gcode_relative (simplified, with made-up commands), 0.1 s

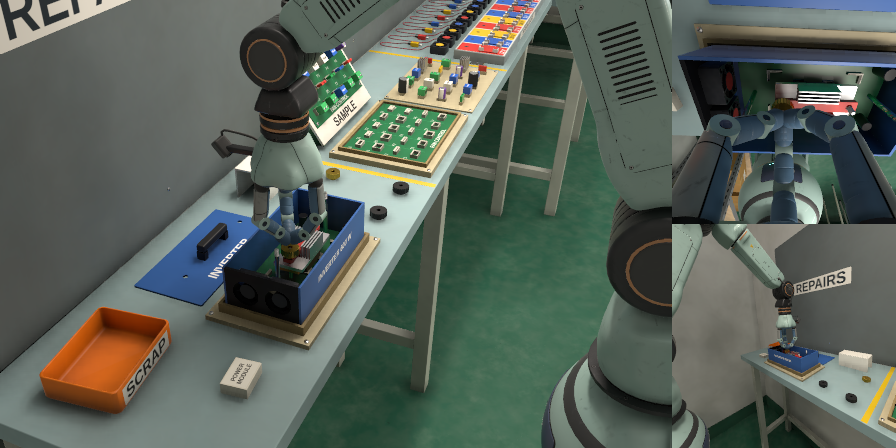R 406 5 90, -1 0 -100, -47 -88 0, 0, tips 0 -7 144, 6 3 143, -5 3 143. Base. Camera 48 700 613, 33 -77 -54, -92 -39 0

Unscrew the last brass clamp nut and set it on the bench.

G91 G1 X0.0 Y0.0 Z-2.0 A0.0 B0.0 C-9.0 S0.0
M100 (thumb) 0.0 -9.8 5.7
M100 (index) 11.4 6.6 8.7
M100 (middle) -11.2 6.4 9.3
